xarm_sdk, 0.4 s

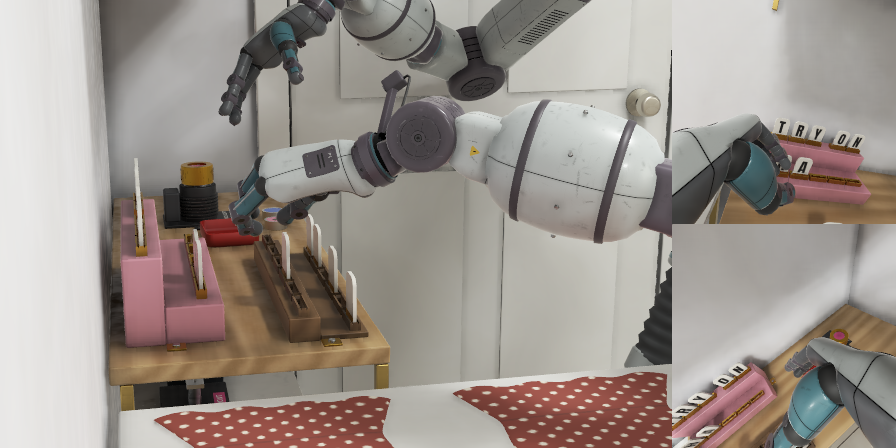R 675 -154 261, 20 73 -65, 70 -57 -43, 119, tips 21 -14 152, 30 130 154, 6 130 155. L 694 215 155, 26 -70 -66, -96 -27 -10, 21, tips 21 -37 153, 30 -78 154, 5 -79 154. Base. Camera 791 1537 482, -13 -96 -25, -99 14 -1
right.set_servo_cartesian([675.5, -153.8, 261.4, -146.5, -38.7, 28.3])
right.set_gripper_position(850)
right.move_thumb(21.3, -13.6, 151.9)
right.move_index(29.9, 129.6, 153.6)
right.move_middle(5.7, 130.3, 154.5)
left.set_servo_cartesian([694.0, 215.0, 155.5, -171.7, -47.8, -80.3])
left.set_gripper_position(152)
left.move_thumb(21.0, -37.1, 152.7)
left.move_index(29.8, -78.4, 154.5)
left.move_middle(5.4, -79.1, 154.0)
base.move(0.0, 0.0, 0.0)

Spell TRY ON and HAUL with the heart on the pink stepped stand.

right.set_servo_cartesian([676.0, -154.2, 261.2, -146.6, -38.6, 28.3])
right.move_thumb(21.2, -13.5, 151.9)
right.move_index(30.0, 129.5, 153.6)
left.set_servo_cartesian([617.1, 262.2, 137.8, -172.9, -47.4, -83.3])
left.set_gripper_position(153)
left.move_thumb(20.9, -37.1, 152.6)
left.move_index(29.8, -79.0, 154.4)
left.move_middle(5.5, -79.2, 154.0)
base.move(0.0, -0.1, 0.0)
